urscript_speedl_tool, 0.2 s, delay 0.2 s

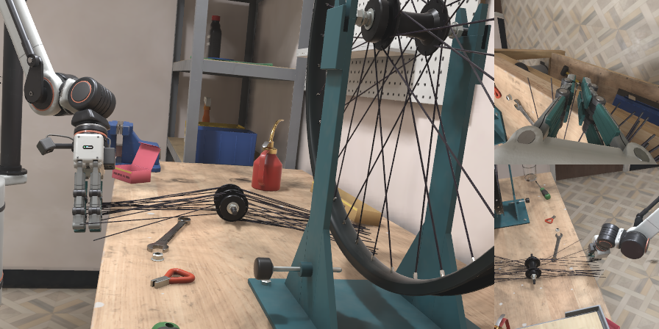R -271 279 945, 15 86 -49, -14 51 85, 13. Camera 275, 1 15 99, 100 -10 0

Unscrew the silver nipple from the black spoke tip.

speedl(in_tool([-0.002, -0.006, 0.001, -1.78, -0.01, -0.32]), a=5)
rq_move(227)
